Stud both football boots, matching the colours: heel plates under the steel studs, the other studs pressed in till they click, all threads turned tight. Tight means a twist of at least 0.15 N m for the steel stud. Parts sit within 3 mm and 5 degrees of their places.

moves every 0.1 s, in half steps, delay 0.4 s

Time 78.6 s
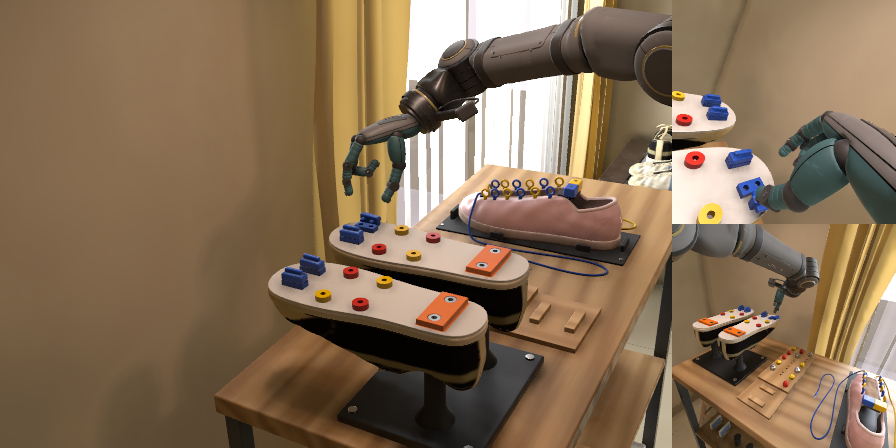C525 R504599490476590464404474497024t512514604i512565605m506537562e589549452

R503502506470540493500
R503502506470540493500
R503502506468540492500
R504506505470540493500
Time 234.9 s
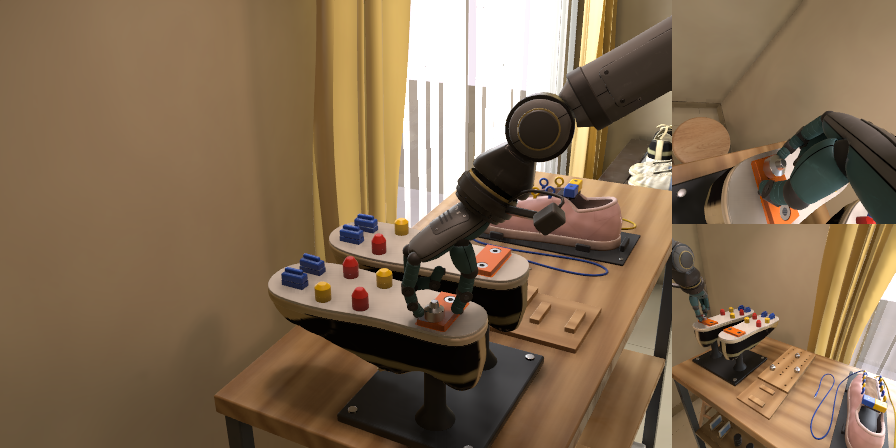C525 R520607426501600501401501489016t513519604i513560605m505537562e616526421

R499500502497346501500i500501500m500500501
R500500504498346499500t500504500i500496500
R502502505498348499500
R504502505499376497500
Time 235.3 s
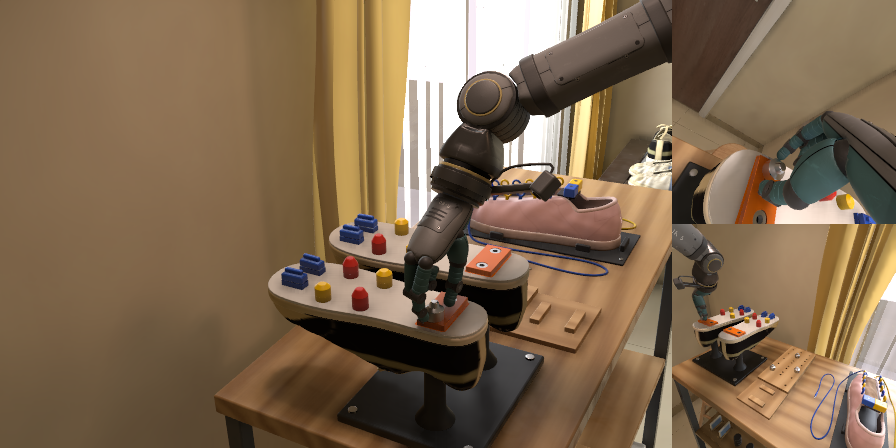C525 R520606426500600502433502426016t513519604i513560605m505537562e606532430

R504500505500422500500t500503500i500496500
R504498502500464500500t500503500i500496500
Rt500503500i500496500
Rt500499500i500499500
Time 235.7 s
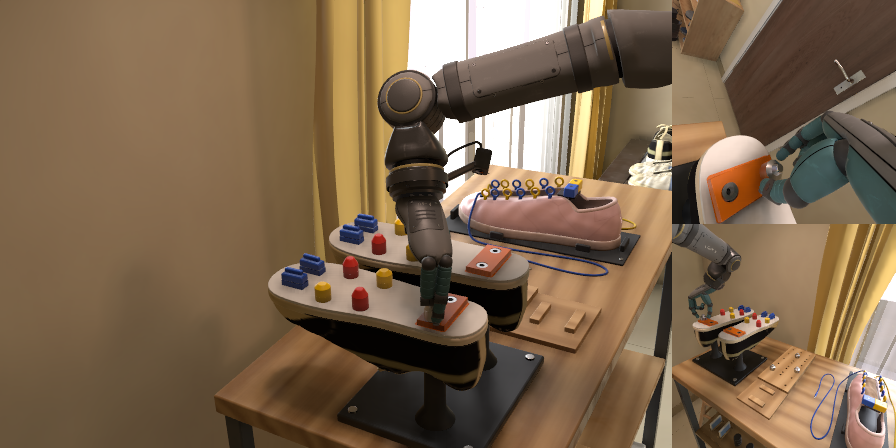C525 R519606426499600500510501401013t513521604i513558605m505536562e590548436

Rt501506498i501493498m500500499
R502498501500504500500t501516495i502484494m500500497
R502498501500516500500t503529487i505471486
R501498503500532500500t505539478i508463476m500500497
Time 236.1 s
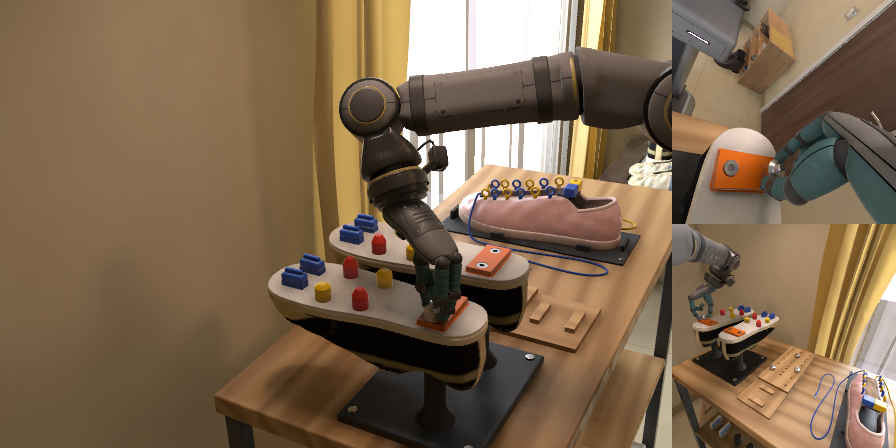C525 R520606426500600500543500410009t513523604i513555606m505536563e583558435

R501498503500554500500m500500497
R499498502500574500500t505539478i508463476
R500498500500598500500t505535481i507466479m500500497e569410494
R500498500500618500500t504529486i505471485
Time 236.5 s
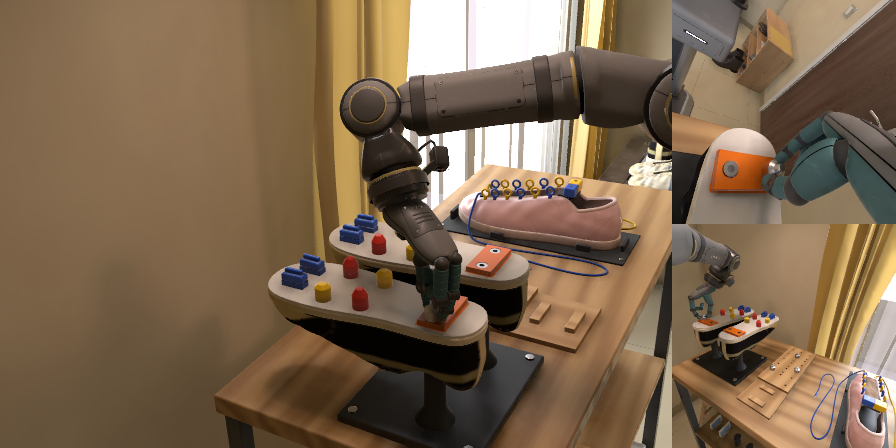C525 R520606426500600500540500408007t513525604i513553605m505537560e583557436

R499498502500630500500t504528487i505472486m500500497
R501498503500636500500t502522491i503479491
R501498503500638500500t503523491i503478491m500500498
R501498503499632502500t504527488i503474487m500501498
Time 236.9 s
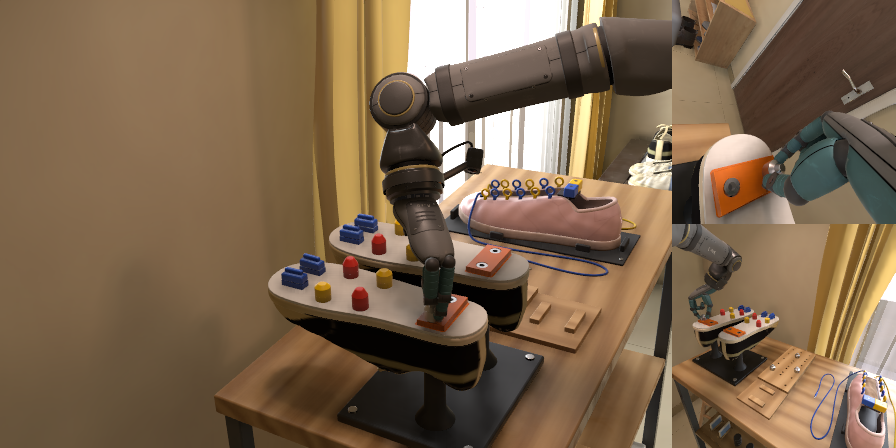C525 R520606426500600500501500400006t513526604i513552605m506537557e590548437

R501498503501610503500t506530486i501470484
R500498504501584503500t508527488i502474487
R499498506502566501500t508519493i501481492m500501499
R501498507500556500500i502482493
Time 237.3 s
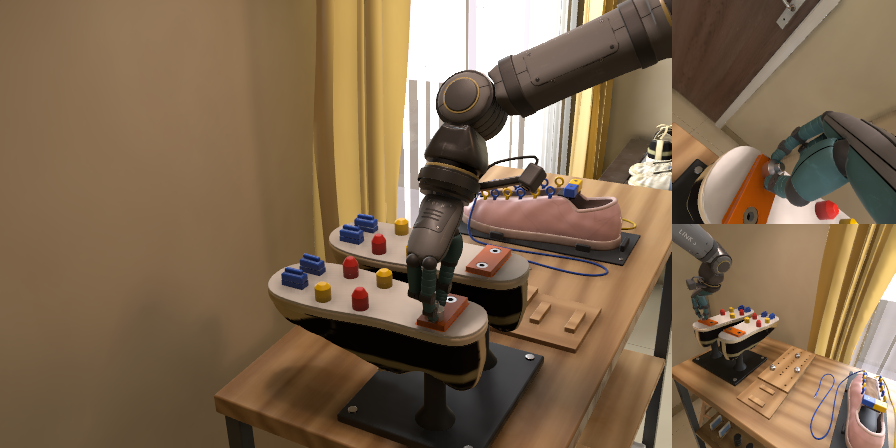C525 R520606426501600500434501425006t510526603i517552605m506537554e604534432

R501498507500554500500t508523491i504478490
R502498505500550500500t507527488i505474487
R500498504502542501500t508530486i504470484
R502498505502530501500t509533483i506467481
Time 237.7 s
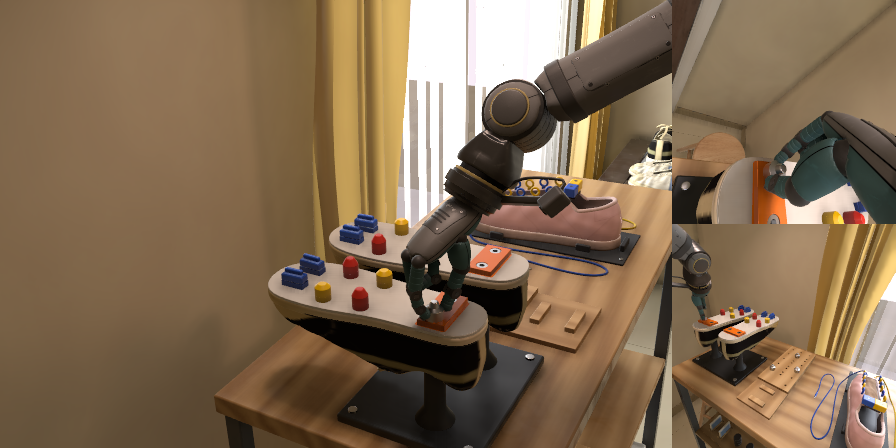C525 R520606426500600500407500464007t511526604i513553605m506538553e613528425

R503498504500492500500t510535481i506466479
hold
Rt511535481
hold
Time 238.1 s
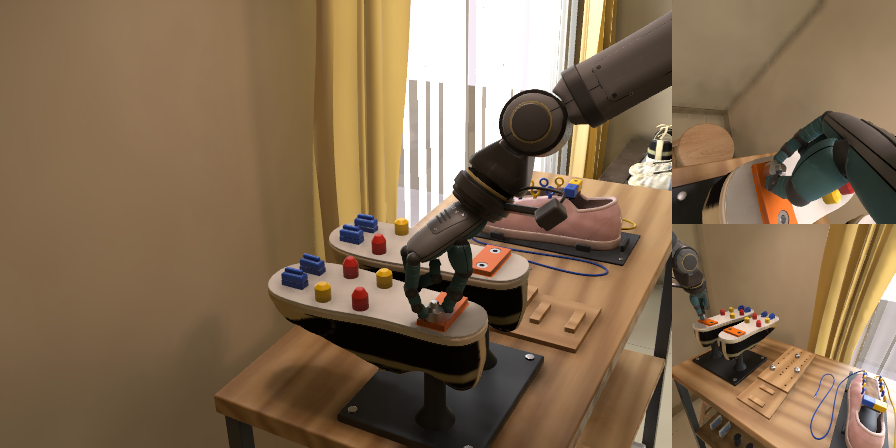C525 R520606426500600500401500489007t510526603i514553605m506538552e616526422

hold
R501498503500514500500t511538477i508463476
R501498503500528500500
R501498503500530500500
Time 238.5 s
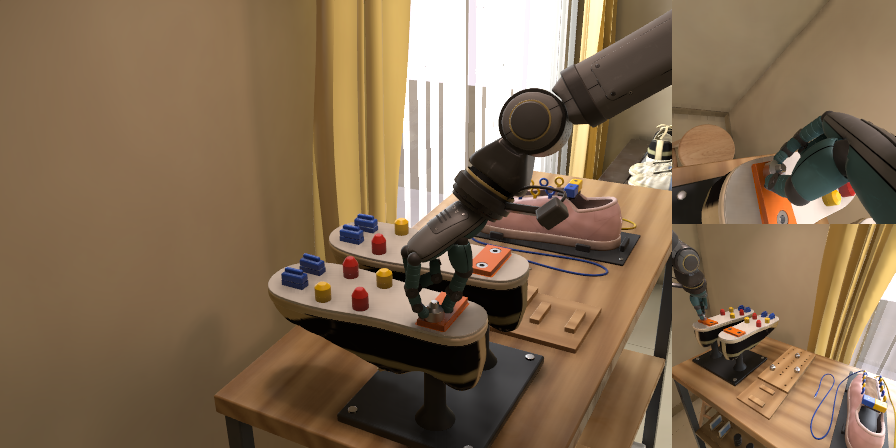C525 R520606426500600499401500484006t511527603i514553605m506538552e616526422

hold
hold
hold
hold
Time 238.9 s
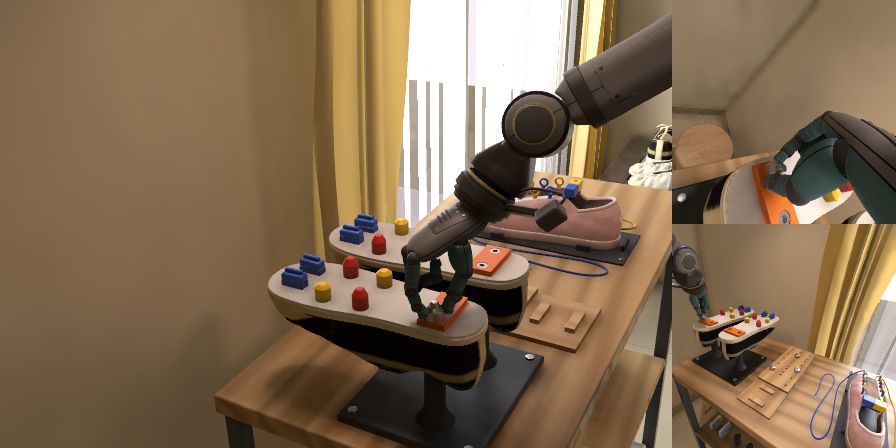C525 R520606426500600499400499492006t511527603i514553605m506538552e616526422

hold
R502498505501514498500
R502498505501526498500
R502498505501526498500
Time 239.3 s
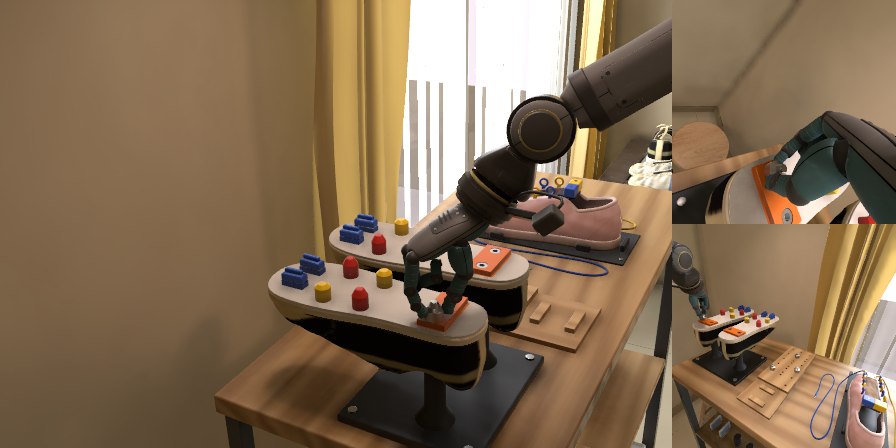C525 R520606425499600499400499498006t510527603i514553605m506538552e616526420

Rt513538476
hold
hold
hold
hold
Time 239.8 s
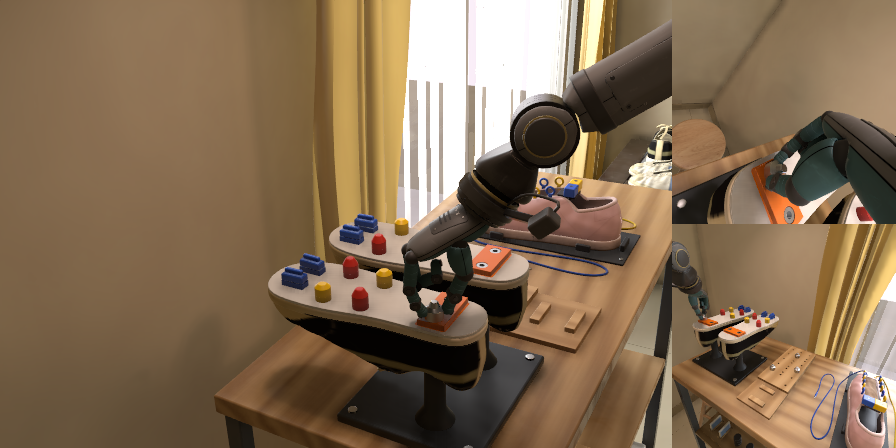C525 R520606425500600499400500507006t509527603i514553605m506538552e617526419

R502500505501508498500
R502500505500514500500
Rt515538477i508463477
hold
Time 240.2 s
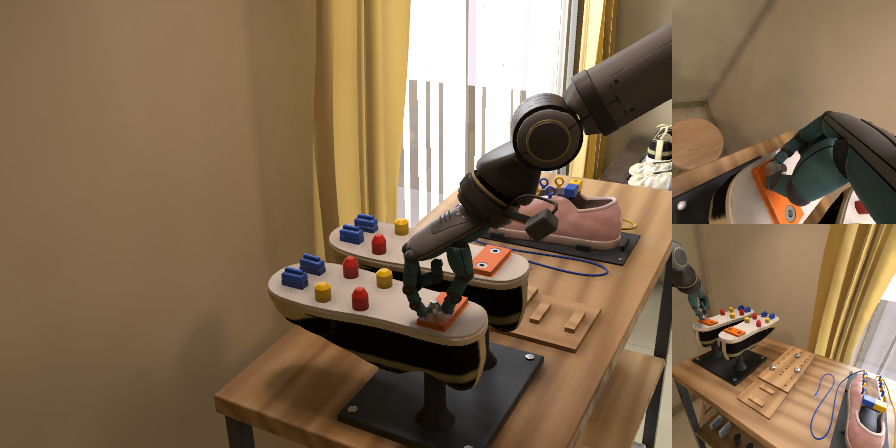C525 R520606425500600499400500510006t509527603i514553605m506538552e617526418

R502500505501504498500
hold
hold
Rt515538476
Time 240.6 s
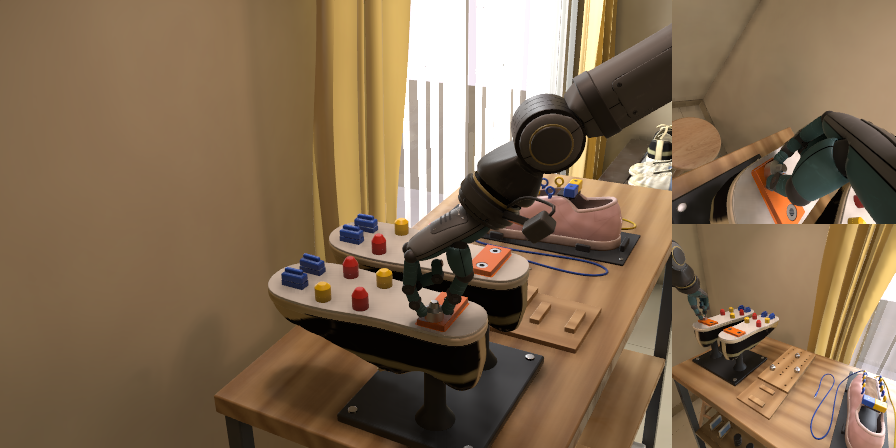C525 R520606425500600499401500515006t510527603i514553605m506538552e617526417

R502498505501498498500t509521491i503479491
R502498505501490498500t499500500i500499500
R502496505500486500500t500499500i500501500
R502494505t500499500i500501500
R502492505t501499500i500501500
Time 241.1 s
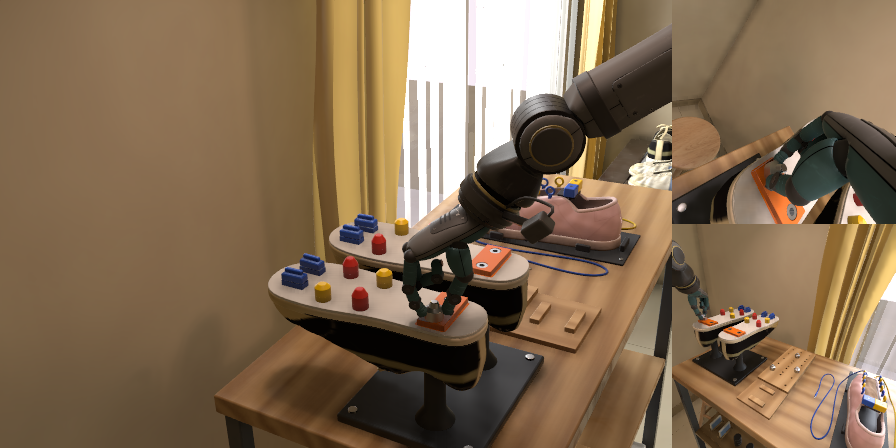C525 R520606425500600499401500516006t510527603i514553605m506538552e617526417

R501488503t500498500i500502500
R502476513t502493500i500505499m500499504
R506458531501498498500t502494501i499506500m500499505
R511454565501496498500t502496501i499503500
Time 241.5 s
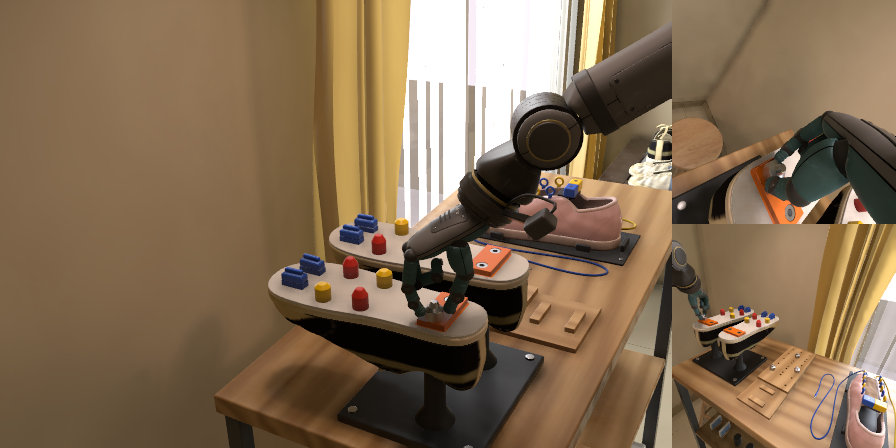C525 R520606426500600499401500510010t509525604i514556606m506538552e617526418

R517464600501494498500i499500500m500500505
R521480627500492500500t501500500m500500505
R521492643500492500500t501500500
R523498648500492500500i500499500m500499503
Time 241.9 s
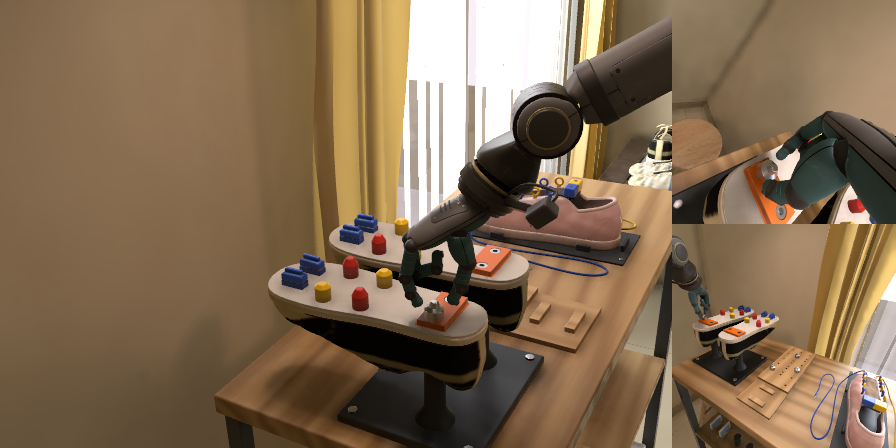C525 R520603427500600499400500509016t511520604i514560605m506537555e618526419

R523498648502492501500m500500501
R523498648502490501500m500500501
R523496648502490501500
R523498648500490500500
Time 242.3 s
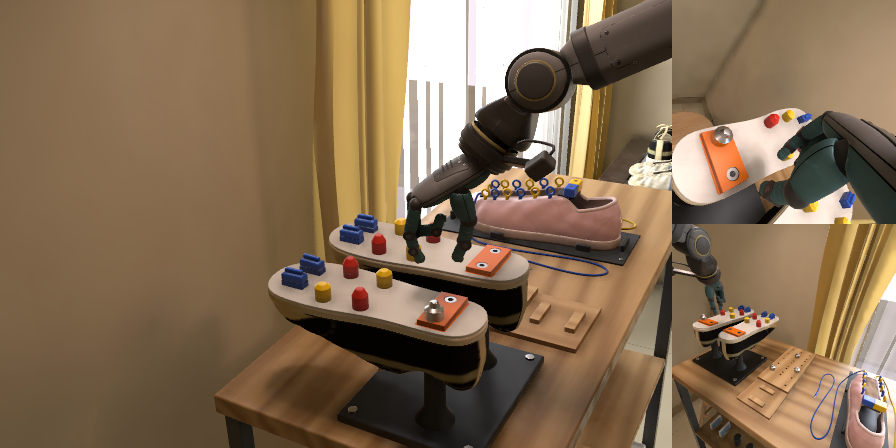C525 R523598444501600499400501506017t512519604i513560605m506537561e619525423

R523500648500492500500
R519514644500492500500
R509536636500492500500e449556575
R494564622500490500500
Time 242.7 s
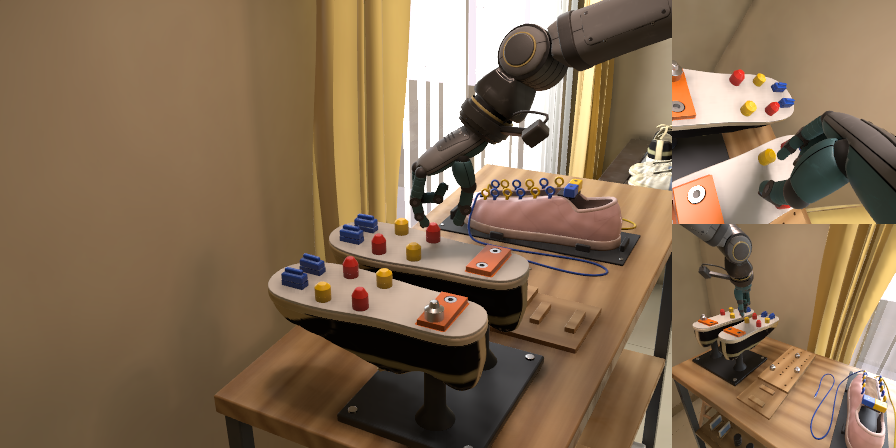C525 R526598467500600500400500501017t512519604i513560605m506537562e615527430

R479590604500490500500
R468608590502492501500
R464618580502492501500
R464622576502492501500
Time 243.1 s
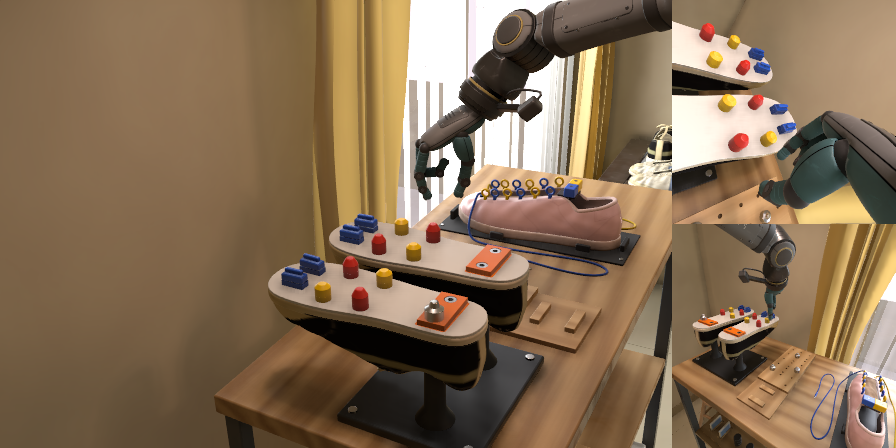C525 R529599489501600500400501496017t512519604i513560605m506537562e609533441

R464622572502492501500
R470614561
R478602541501496503500
R488576523
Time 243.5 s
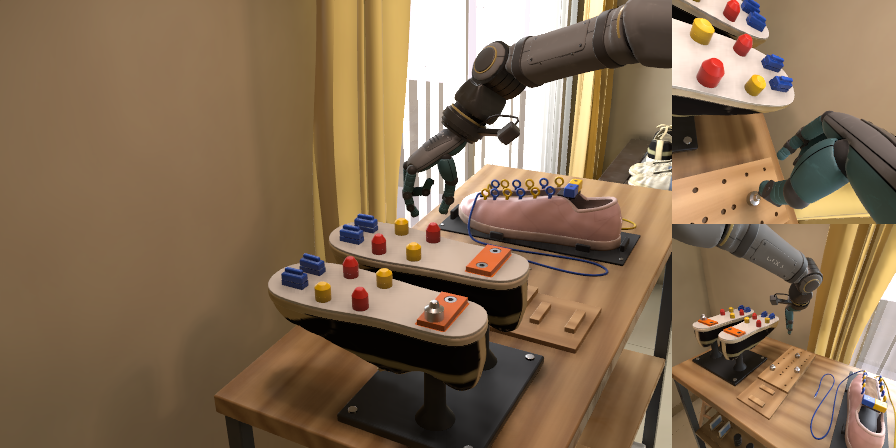C525 R525615505501600500400501491017t512519604i513560605m506537562e600547453

R495546509
hold
R499504502500500500500
R500500500
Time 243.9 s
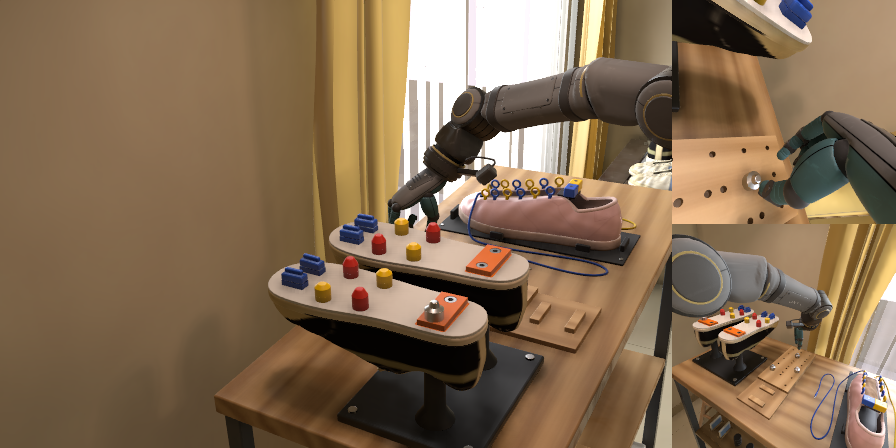C525 R520633515501600500401501487017t512519604i513560605m506537562e594568463

hold
hold
hold
hold
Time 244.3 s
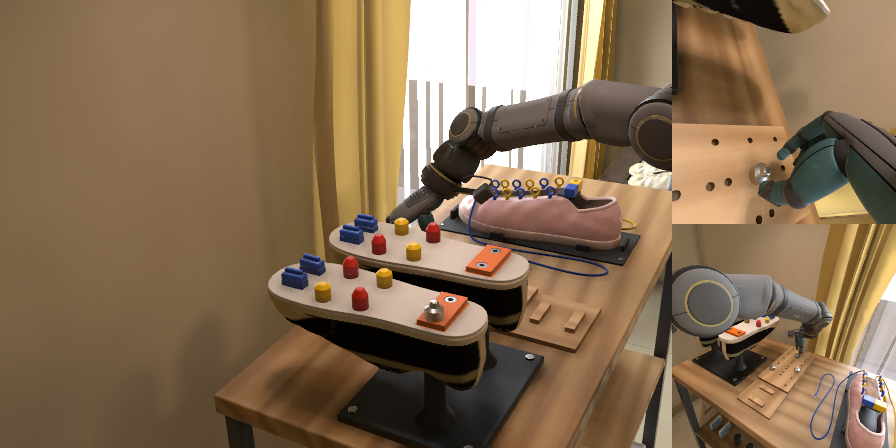C525 R519639516500600500401500487017t512519604i513560605m506537562e594573465

hold
R499500497
hold
hold
R500498500
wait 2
R503508499
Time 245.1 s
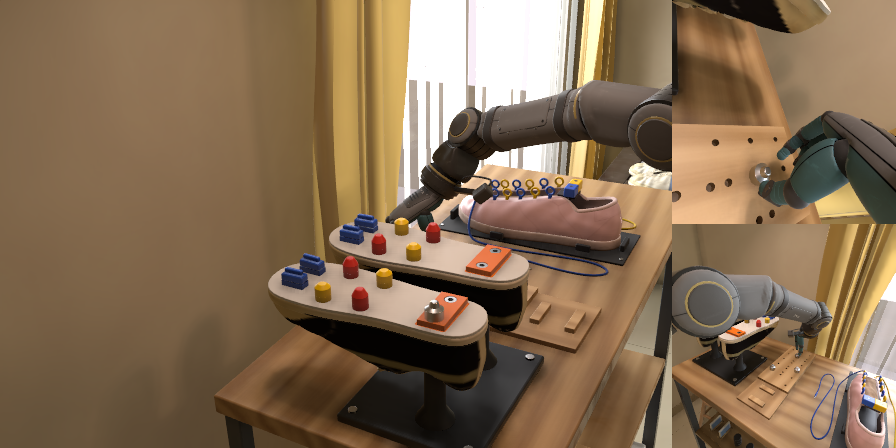C525 R519639516500600500401500487017t512519604i513560605m506537562e594573465

R505518498500502500500
R505526498
R503524499
R501518498
R500512500
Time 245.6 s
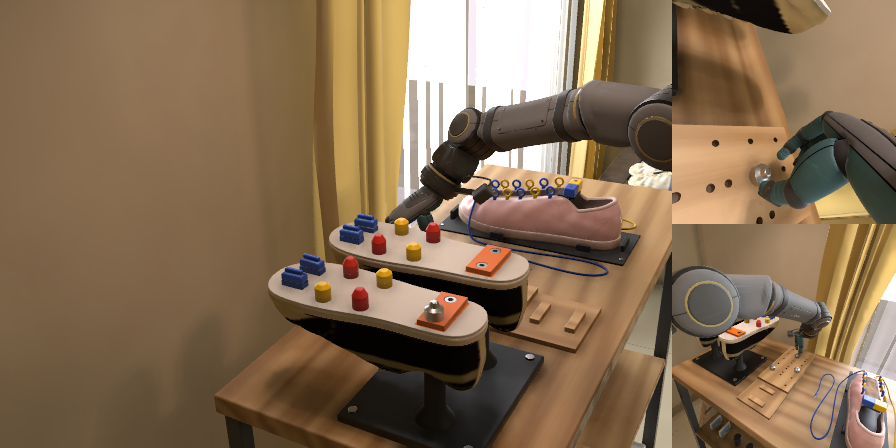C525 R519639516500600500401500487017t512519604i513560605m506537562e594573465

hold
hold
hold
Rt500503500i500498500
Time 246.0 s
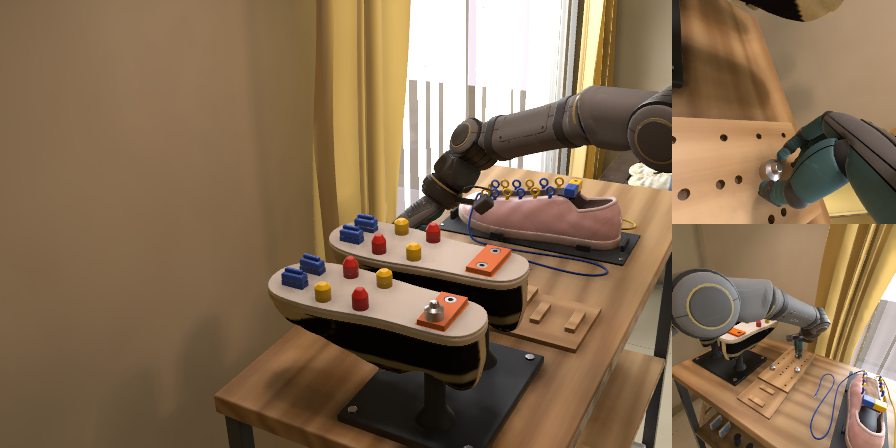C525 R519643516500600500401500488017t512519604i513560605m506537562e594573465

Rt500505500i500496500
Ri500496500
Rt500505500i500496500
Rt500504500i500495500
Rt500502500
Rt501506498i501494498m500500499
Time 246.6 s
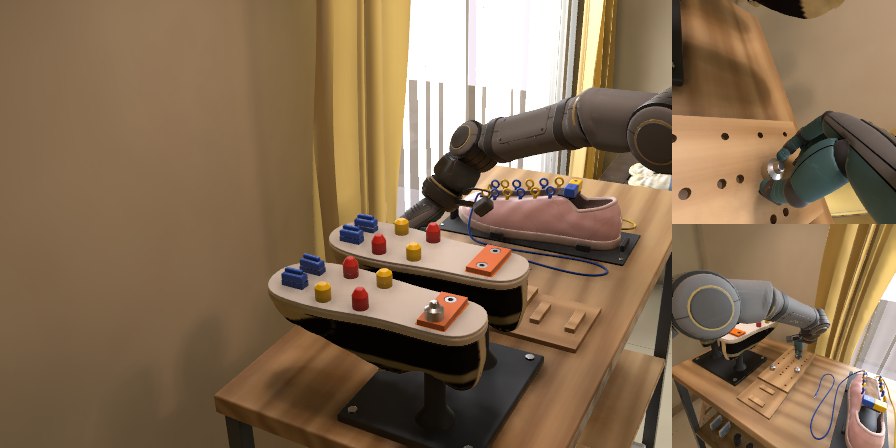C525 R519643516500600500401500488014t512521604i513558605m506537562e594574465

Rt501514495i502487495m500500497
Rt502520493i503482493
R500496500m500500497
R500492500i503482493m500500497
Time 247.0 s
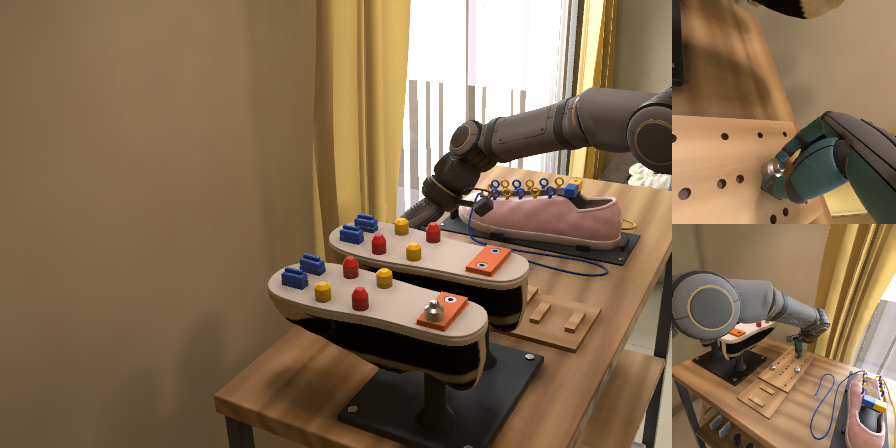C525 R519643516500600500401500488009t512524605i513555606m506537562e594574465

R500488500
R502482501m500500497
R502474501
R503464499500498500500
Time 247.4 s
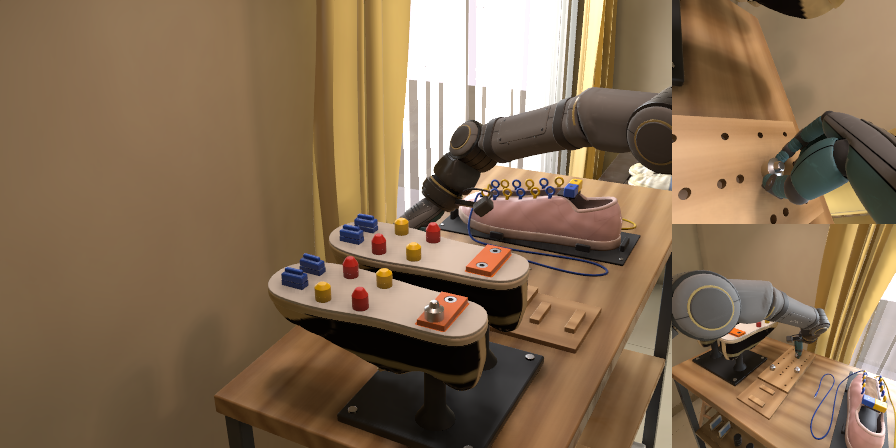C525 R519643516500600500401500488007t513526604i513554605m506537559e594574465

R504446493500488500500t502519493m500500498
R508428486500478500500
R513416475500466500500
R520412463500456500500m500501498
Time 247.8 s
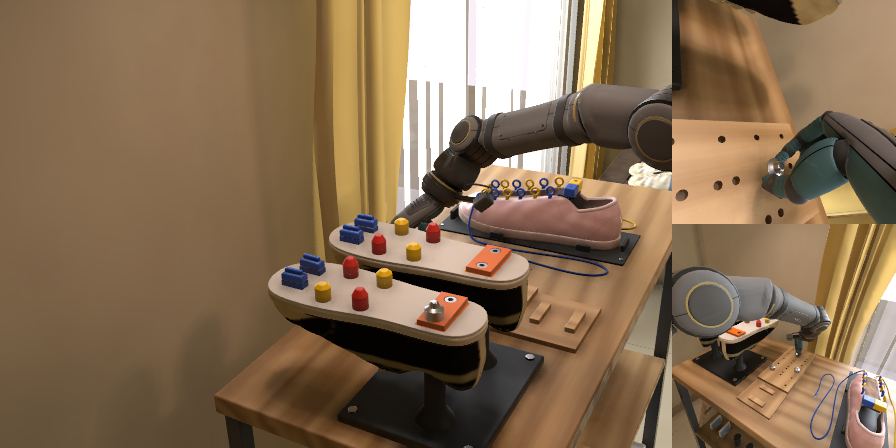C525 R519641516500600500401500488007t513526604i513554605m506537556e594573465

R525410452500450500500
R530406444500448500500
R532402440498448499500
R533400438498448499500
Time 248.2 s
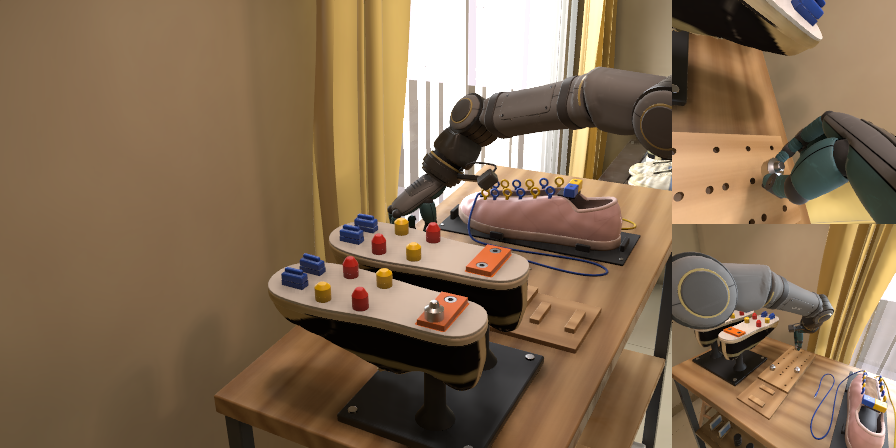C525 R520632514500600500402500479007t513526604i513554605m506537554e595569464

R531404437498448499500
R529408432498448499500e505458473
R523422415498448499500
R515436395498448499500
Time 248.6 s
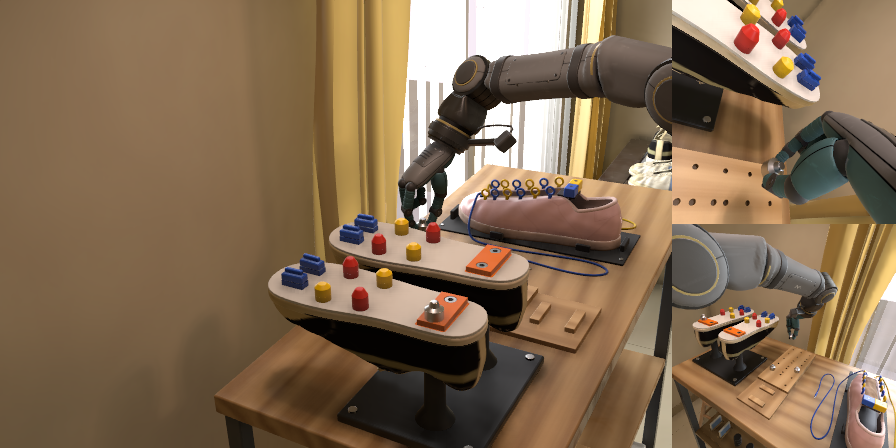C525 R524617506500600501411500453007t513526604i513554605m506538553e597561463

R504460373498450499500
R497480360500454500500
R490494352500456500500
R489500351500458500500
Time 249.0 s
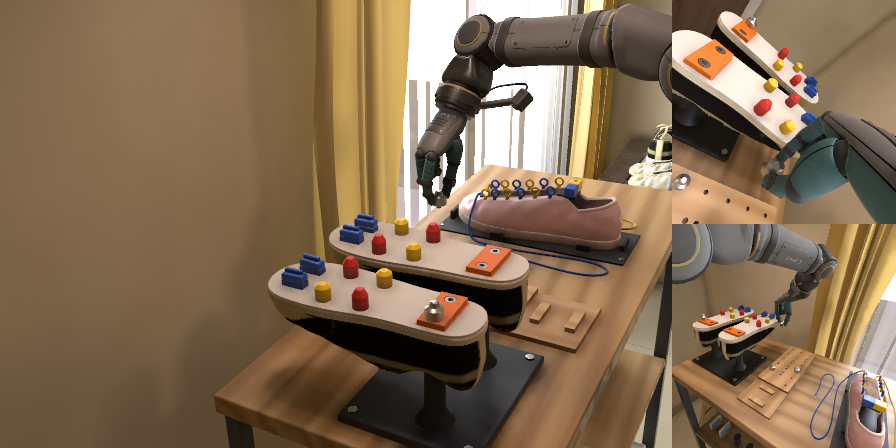C525 R529603496500600500428500431007t513526604i513554605m506538553e599553459

R487502350498458499500
R487502350498460499500
R488502353498458499500
R488504360500460500500
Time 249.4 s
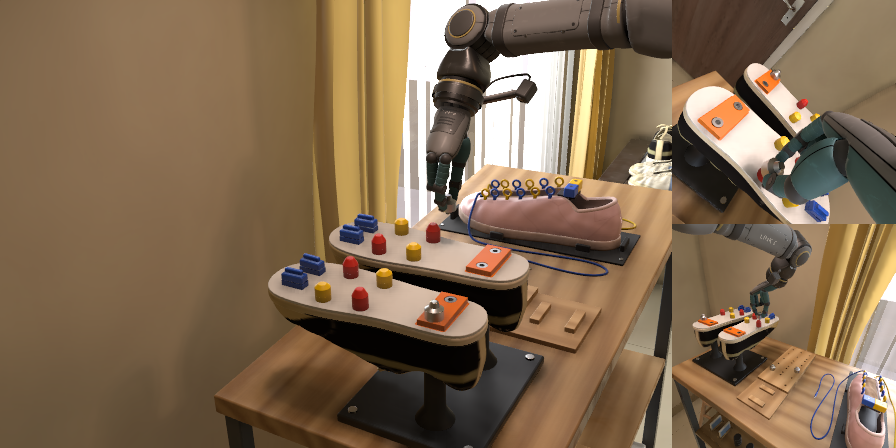C525 R529598475500600501448500415007t513526604i513554605m506538553e600544449

R491518389500468500500
R495530420500480500500
R498530456498490499500
hold
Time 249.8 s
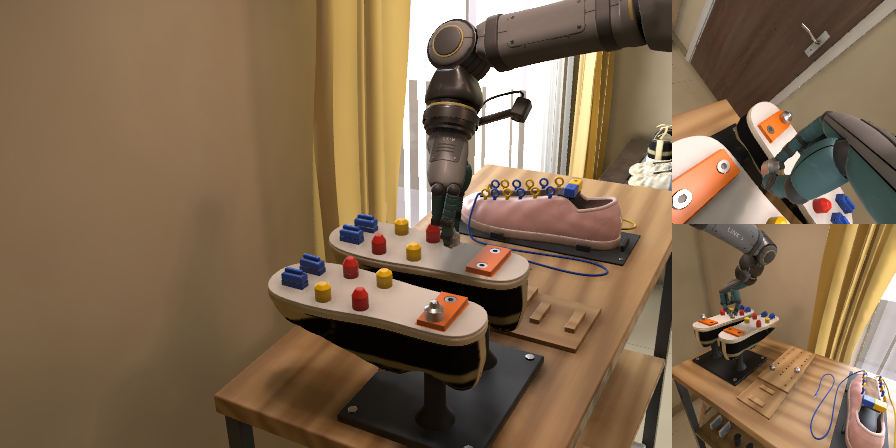C525 R527599451500600500468500405007t513526604i513554605m506538553e600539441

hold
hold
hold
hold
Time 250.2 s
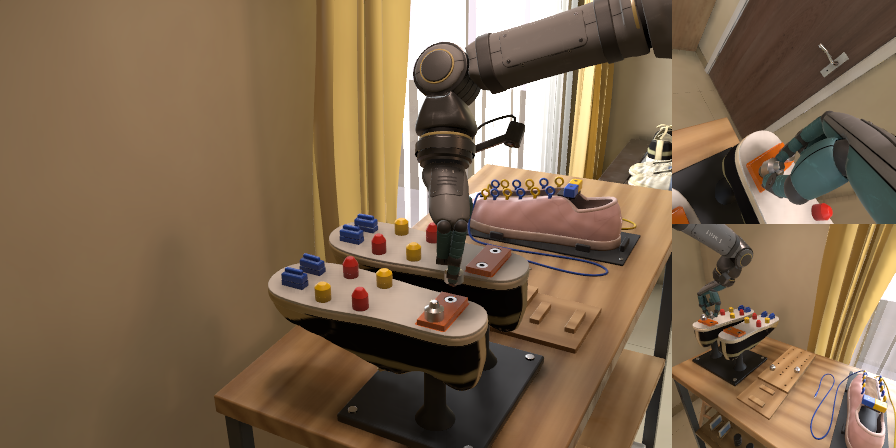C525 R526602436500600500482501402007t513526604i513554605m506538553e599538437

hold
R501498503
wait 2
R496502503
R495506502
R495508502
R496508503t500518493
R499508502
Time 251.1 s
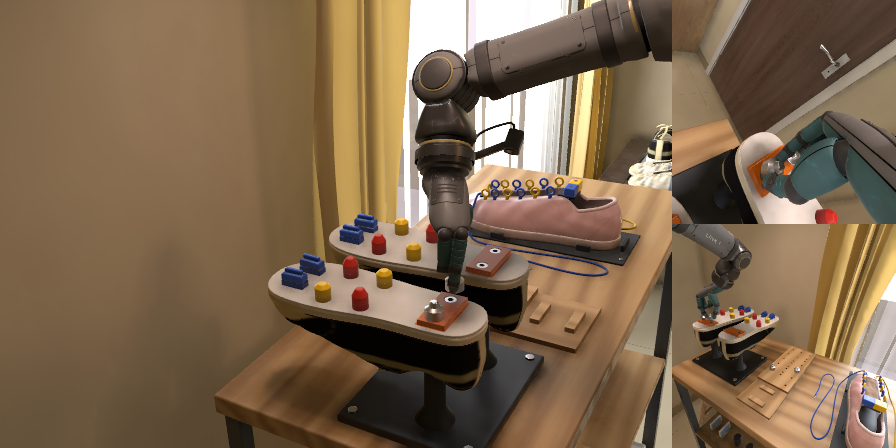C525 R526603436501600500483500401007t513526604i513554605m506538553e599539437

R499508502
R500508500
R500508500
R501506503t503518494i503481493
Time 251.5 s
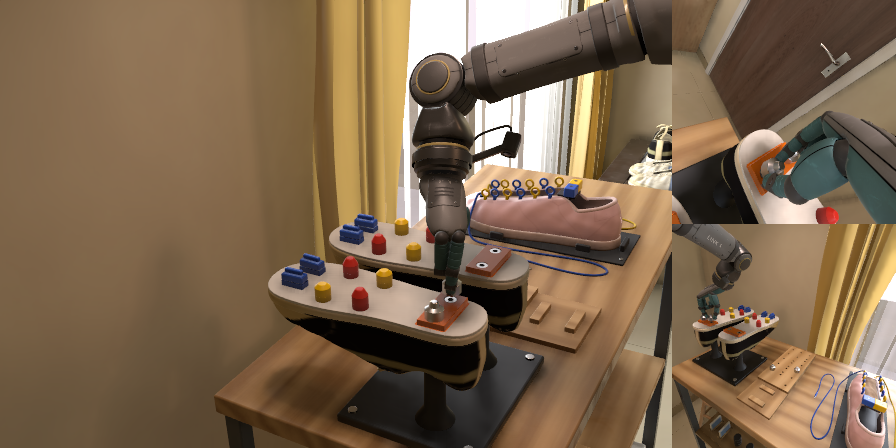C525 R525604436501600500483500401007t513526604i513554605m506538553e598539437

hold
hold
R502502501500506500500
R504502502500518500500
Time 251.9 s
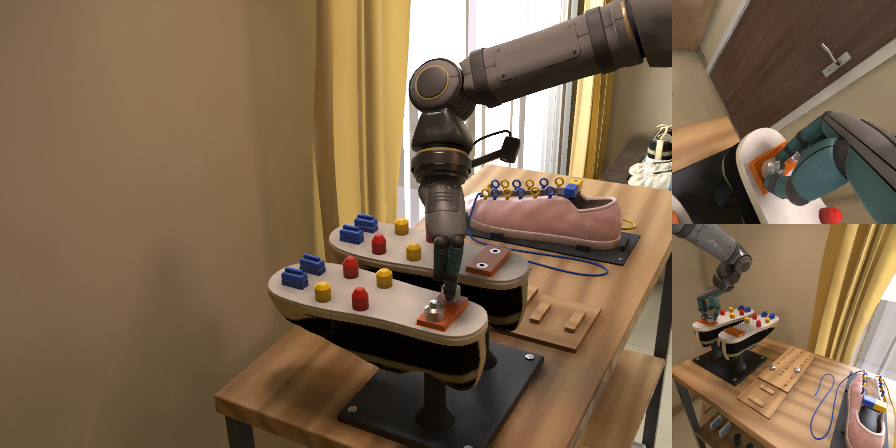C525 R525606435501600500483500402007t511526603i513554605m506538553e598540437

R504502502502552501500
R502502501500590500500t504517495i503482494
R502502501500622500500
R504502502500636500500
R503502504500642500500
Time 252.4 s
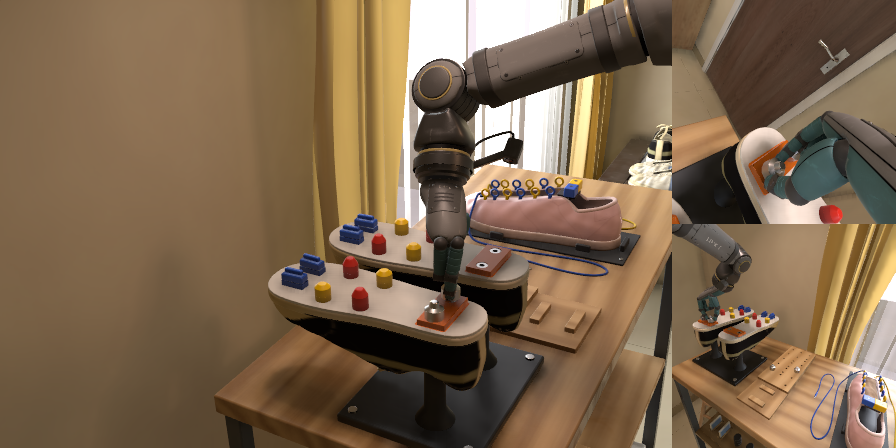C525 R525606435500600500478500402007t511526604i513554605m506538553e598539437

R503502504500640500500
R503504504499628502500
R504502502501612503500
R504502502501598503500
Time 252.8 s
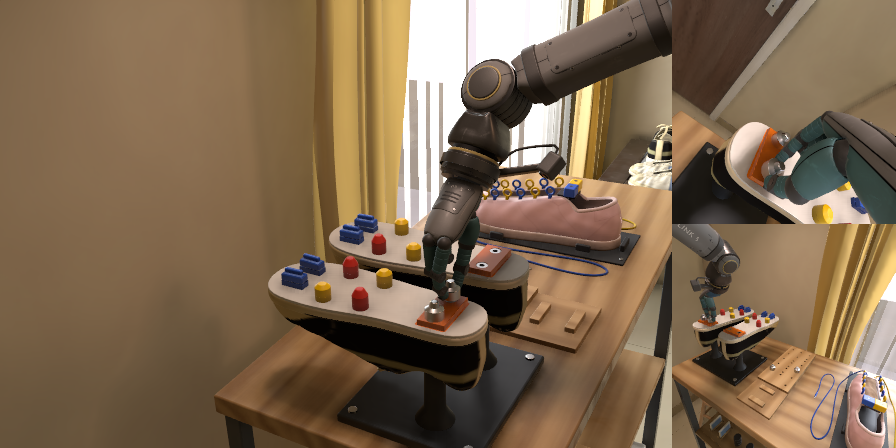C525 R525606435500600500426501432007t511526604i513554605m506538553e608531432

R502502501499592502500
R502504501499590502500e502500454
R500504500499588502500
R499504502502598501500
